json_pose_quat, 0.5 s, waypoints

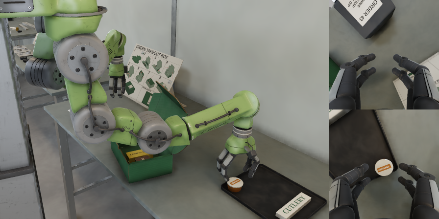R 556 -212 869, -1 0 -100, -99 14 1, 69, tips 19 -43 147, 18 42 147, -18 42 147, -18 -42 147. L 338 456 938, 0 0 -100, 48 88 0, 40, tips 18 28 146, 18 -28 147, -18 -28 146, -18 28 147. Base. Camera -29 -937 1522, 36 83 -42, 92 -39 1
{"right": {"position": [0.556, -0.212, 0.869], "rotation": [0.004, 0.654, -0.757, -0.001], "gripper": 0.069, "thumb": [0.019, -0.043, 0.147], "index": [0.018, 0.042, 0.147], "middle": [-0.018, 0.042, 0.147], "ring": [-0.018, -0.042, 0.147]}, "left": {"position": [0.338, 0.456, 0.938], "rotation": [0.002, -0.246, -0.969, 0.001], "gripper": 0.040, "thumb": [0.018, 0.028, 0.146], "index": [0.018, -0.028, 0.147], "middle": [-0.018, -0.028, 0.146], "ring": [-0.018, 0.028, 0.147]}, "base": [0.000, 0.000, 0.000]}

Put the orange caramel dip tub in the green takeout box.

{"right": {"position": [0.556, -0.212, 0.830], "rotation": [0.001, 0.655, -0.756, -0.001], "thumb": [0.019, -0.042, 0.147]}, "left": {"position": [0.338, 0.457, 0.938], "gripper": 0.039}}
